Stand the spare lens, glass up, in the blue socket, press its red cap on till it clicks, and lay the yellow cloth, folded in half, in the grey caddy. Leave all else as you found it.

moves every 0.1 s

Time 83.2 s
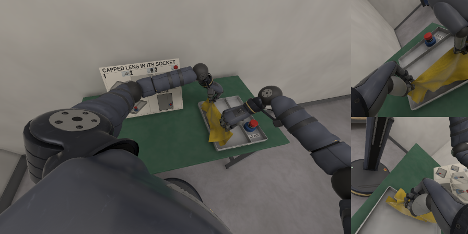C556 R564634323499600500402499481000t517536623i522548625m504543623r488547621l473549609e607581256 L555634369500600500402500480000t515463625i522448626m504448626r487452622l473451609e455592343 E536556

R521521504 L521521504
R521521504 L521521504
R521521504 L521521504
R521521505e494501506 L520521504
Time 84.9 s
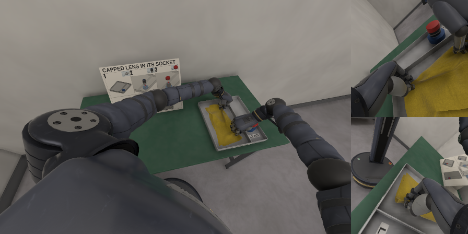C556 R585654327500600500402500481000t517536623i522548625m503543624r488547621l473549609e599584262 L575655373500600500402500480000t514462625i521448626m502448626r487451622l472449609e480596337 E536556

Lt501512499i500485499m501485500r499482500l500480500
L501500500t500515501i500486499m501486500r501485500l500487500
Li500488499l501493499
Lt500507501i500495500m500497500r501496500l501496499
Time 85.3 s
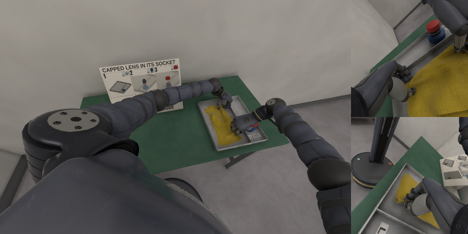C556 R585654327500600500402500481000t517536623i522548625m504543623r488547621l473549609e599584262 L575655373500600500402500480027t515474624i521432625m504432625r488433622l472432610e481596336 E536556

Lt500501500i500499500
hold
L501499500
L502498500
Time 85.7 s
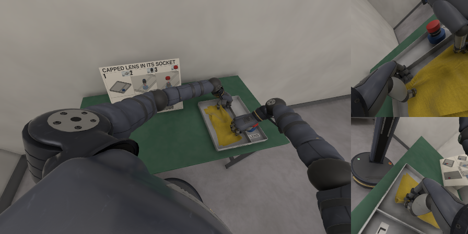C556 R585654327500600500402500481000t517536623i522548625m504543623r488547621l473549609e599584262 L576655373500600500402500480029t515475624i521431625m504431625r488432622l472429609e481596336 E536556

L503497500
L502495500
L502493501
L502491501e501493504
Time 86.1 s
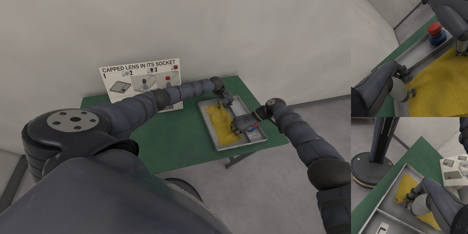C556 R585654327500600500402500481000t517536623i522548625m504543623r488547621l473549609e599584262 L577653374500600500402500480029t515475624i521431625m504431625r488431622l472429609e482595337 E536556

L502491500
L501491500
L500494500
L500495500
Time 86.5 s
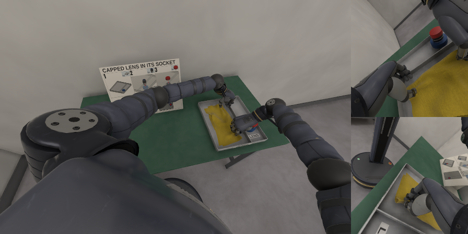C556 R585654327500600500402500481000t517536623i522548625m504543623r488547621l473549609e599584262 L577650373500600500402500480029t515475624i521431625m504431625r488431622l472429609e482593338 E536556

hold
hold
L491503499
L484508497500500501500
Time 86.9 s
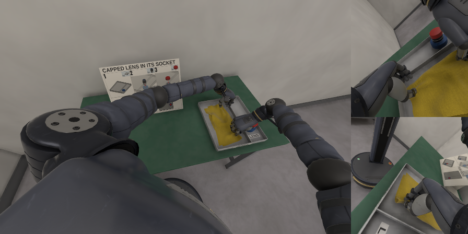C556 R585654327500600500402499481000t517536623i522548625m504543623r488547621l473549609e598584262 L576649373500600500402500480029t515475624i521431625m504431625r488431622l472429609e480594339 E536556

L485513497
L491514498
L497513499
L500509500
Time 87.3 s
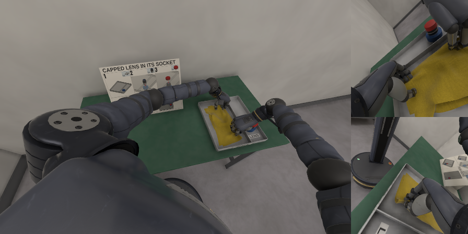C556 R585654327500600500402500481000t517536623i522548625m504543623r488547621l473549609e599584262 L572655373499600500402499480029t515475624i521431625m504431625r488431622l472429609e476596338 E536556

L501504499
L499503499
hold
Li500500501
Lt501505501i500495501m501494501r500495500l500495500
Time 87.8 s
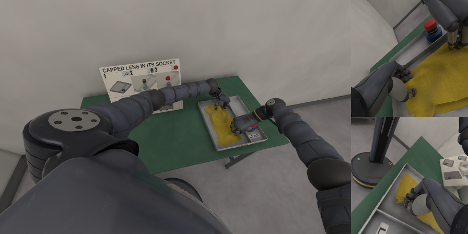C556 R585654327500600500402500481000t517536623i522548625m504543623r488547621l473549609e599584262 L572655373500600500402500480028t515475624i521432625m504432625r488431622l472429609e476597338 E536556

L498503500t501514500i500485500m501485500r500489500l500490500
L497503500t501516500i500482500m501483500r500489500
L496504499t500514499i500485499m500486499r500492500l500494500
L496503499t500509499i500490500m500491500l500496500
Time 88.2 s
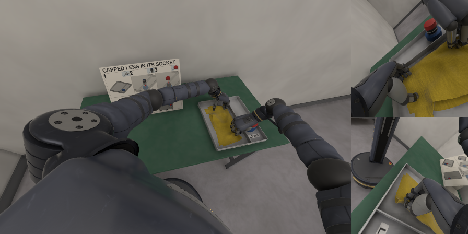C556 R585654327500600500402500481000t517536623i522548625m504543623r488547621l473549609e599585262 L571655372500600500402500480058t516489624i521417625m505416625r488420622l472419609e475597338 E536556

L496503499
L497503499t500498500i500498500m500496500r500501500l500500501
L496503499t500483500i500508500m500503501l500501500
L496503499t501469496i500517499m500509500
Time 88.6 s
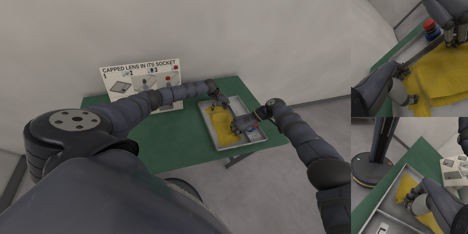C556 R585654327500600500402500481000t517536623i522548625m504543623r488547621l473549609e599584262 L570655372500600500402500480061t515489624i521413625m504412624r488420622l472417610e474597338 E536556

Lt503460490i500523497m500513499
L498503500t502472492m500512499r500504500l500504500
Lt501491498i500509499m500508500r500508500l500508500
Lt499506504i500502501m500505501r500510500l500510500
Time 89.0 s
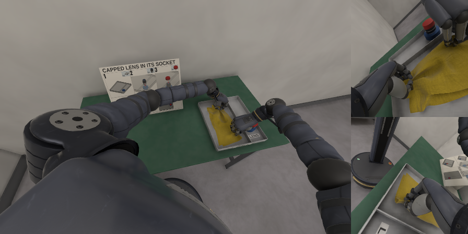C556 R585654327500600500402500481000t517536623i522548625m504543623r488547621l473549609e599584262 L569656372500600500402500480007t517453616i521435623m505426623r488424622l472422609e473598338 E536556

Lt498511505i500499501m500503501r500509499l500509500
Lt499510504i500498501r500507499l500506500
L499502500t499508503i500498501l500504500
Lt499506502i500497501r500502500
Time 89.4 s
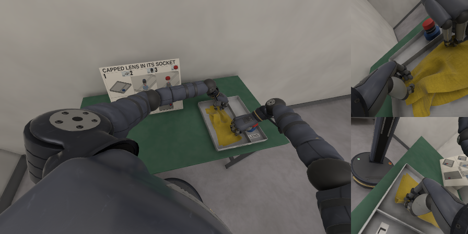C556 R585654327500600500402500481000t517536623i522548625m504543623r488547621l473549609e599584262 L569656372500600500402500480015t516462621i521435624m505430624r488433621l472431609e473597338 E536556

Lt499507502
Lr500501500
Li500498501m499499501
Lt500506502
hold
L499503500499500501500l500501500
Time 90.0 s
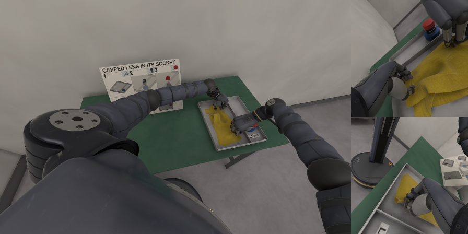C556 R585654327500600500402500481000t517536623i522548625m504543623r488547621l473549609e599584262 L569655372500600500402500480020t515466623i521433625m504429625r488435621l472432609e473597338 E536556

L499502500499500503500
L500502500499500504500r500501500
L500502500499500504500
L500501500499500504500m500500501
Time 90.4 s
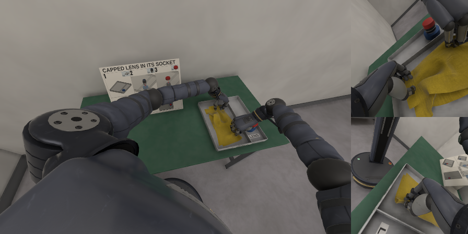C556 R585654327500600500402500481000t517536623i522548625m504543623r488547621l473549609e599584262 L569655372495600499402495480022t515468624i521433625m504430625r488435621l472433609e475596338 E536556

hold
L500502500500500502500
L499502500500500502500l500501500
L499501500500500502500
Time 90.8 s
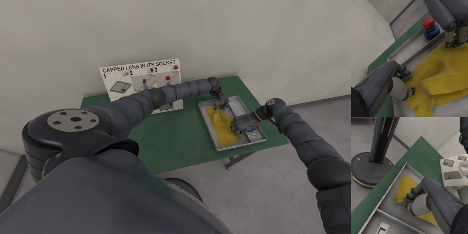C556 R585654327500600500402500481000t517536623i522548625m504543623r488547621l473549609e599584262 L569655372492600499402492480024t515470624i521433625m504430625r488436621l472433609e477595338 E536556

L500501500499500502500
L500501500499500502500
L500501500500500502500
L500498500500500502500
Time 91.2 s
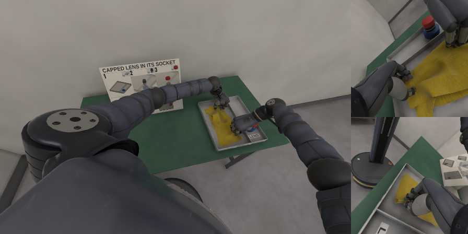C556 R585654327500600500402500481000t517536623i522548625m504543623r488547621l473549609e599584262 L569655372490599498402490480024t515470624i521432625m504430625r488436621l472434609e478595338 E536556

L499495500
L500490500
L500485501
L500488501t500507500i500496500m500499499r500492500l501492500
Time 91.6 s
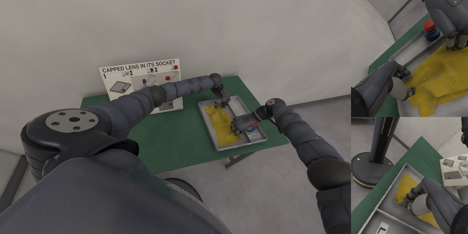C556 R585654327500600500402500481000t517536623i522548625m504543623r488547621l473549609e599584262 L569650372489599498403489480025t515471624i521432625m504430626r488435621l472434609e478593339 E536556

L500495500t500516500i500488500m500490499r500485500l500487500
L500499499t500515500i500488500m500489500r500485500l501487500
Ll500491500
Lr500496500l500494500
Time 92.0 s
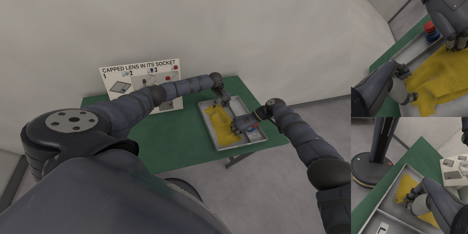C556 R585654327500600500402500481000t517536623i522548625m504543623r488547621l473549609e599584262 L569650372489599498403489480051t515486624i521420625m504419625r488420621l473419609e477593340 E536556

Ll500497500
Lt500499500i500501500m500501500r500501500l500500499
L501500500499500504500t500499500l500501500
L503499501498500510500
L505498501497500514500
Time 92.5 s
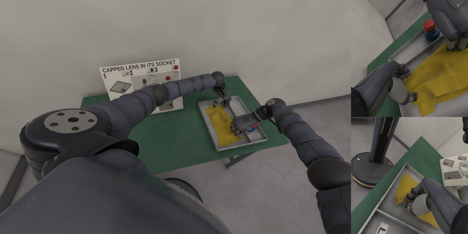C556 R585654327500600500402500481000t517536623i522548625m504543623r488547621l473549609e599584262 L569650372482598496404482481050t515486624i521420625m504420625r488420621l472418609e482591339 E536556

L505499501497500516500
L503501500497500515500
L501503500498500513500
L496505499499500508500
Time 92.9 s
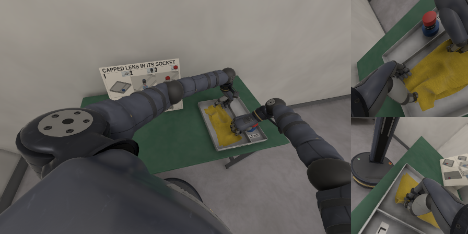C556 R585654327500600500402500481000t517536623i522548625m504543623r488547621l473549609e598584262 L570650372461592492410460482050t515486624i521420625m504420625r488420621l472418609e498583335 E536556

L492506498
L488505498500500501500
L486502498
L485500497
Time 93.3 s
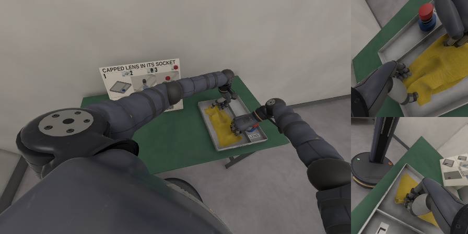C556 R585654327500600500402500481000t517536623i522548625m504543623r488547621l473549609e599584262 L565652371458590492411457482050t515486624i521420625m504420625r488420621l472418609e495585337 E536556

L485500497
L485500497
L485499497
L485500497e480502507
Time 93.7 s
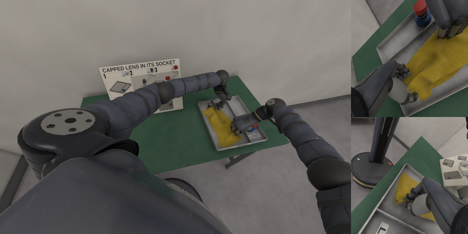C556 R585654327500600500402500481000t517536623i522548625m504543623r488547621l473549609e599584262 L558651370458591492411458482050t515486624i521420625m504420625r488420621l472418609e485588340 E536556

L486500497
L486500497
L486500496
L485500497
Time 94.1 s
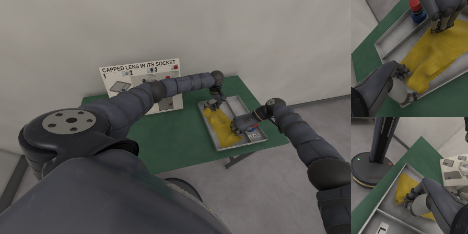C556 R585654327500600500402500481000t517536623i522548625m504543624r488547621l473549609e599584262 L552651369458591492411458482050t515486624i521420625m504420625r488420621l472418609e477589342 E536556

L485500497
L485500497
L486498497
L488492498
